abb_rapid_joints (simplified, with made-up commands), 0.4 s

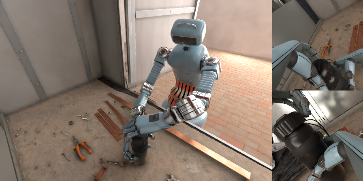R joints 75 11 -17 61 55 -20 45, 843 155 69, 0 97 -24, 100 1 1, 75, tips 16 42 128, 24 132 128, 7 135 128, -11 136 123, -28 132 106. L joints 99 33 16 53 46 -93 -46, 845 151 187, 1 0 -100, -62 79 -1, 86, tips 16 -38 127, 25 -140 128, 6 -141 128, -12 -140 123, -28 -142 106. Torso joints 20. Camera 1116 395 668, -59 -58 -56, -70 72 -1
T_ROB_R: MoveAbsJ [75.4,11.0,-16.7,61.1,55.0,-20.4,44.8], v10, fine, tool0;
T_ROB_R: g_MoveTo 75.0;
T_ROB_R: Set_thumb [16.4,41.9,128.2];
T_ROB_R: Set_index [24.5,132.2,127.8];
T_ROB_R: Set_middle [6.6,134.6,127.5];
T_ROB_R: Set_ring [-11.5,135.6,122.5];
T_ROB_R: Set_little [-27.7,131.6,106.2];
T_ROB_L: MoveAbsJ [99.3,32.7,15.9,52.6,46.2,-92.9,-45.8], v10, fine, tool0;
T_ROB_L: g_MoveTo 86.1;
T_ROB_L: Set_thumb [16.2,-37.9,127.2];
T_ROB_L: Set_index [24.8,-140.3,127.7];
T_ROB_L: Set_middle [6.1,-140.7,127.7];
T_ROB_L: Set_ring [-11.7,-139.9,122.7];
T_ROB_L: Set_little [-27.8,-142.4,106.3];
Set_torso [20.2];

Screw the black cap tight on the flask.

T_ROB_R: MoveAbsJ [75.4,11.0,-16.5,61.1,54.7,-20.6,45.1], v10, fine, tool0;
T_ROB_R: g_MoveTo 60.5;
T_ROB_R: Set_thumb [16.3,54.3,128.7];
T_ROB_R: Set_index [23.8,120.0,127.8];
T_ROB_R: Set_middle [6.6,126.8,127.4];
T_ROB_R: Set_ring [-11.3,130.8,123.2];
T_ROB_R: Set_little [-27.6,129.9,107.0];
T_ROB_L: MoveAbsJ [92.3,29.3,14.0,70.8,35.5,-91.2,-23.7], v200, fine, tool0;
T_ROB_L: g_MoveTo 83.8;
T_ROB_L: Set_thumb [16.2,-38.5,127.6];
T_ROB_L: Set_index [25.1,-139.0,127.7];
T_ROB_L: Set_middle [6.0,-139.7,127.7];
T_ROB_L: Set_ring [-11.6,-139.7,123.1];
T_ROB_L: Set_little [-27.6,-142.0,106.3];
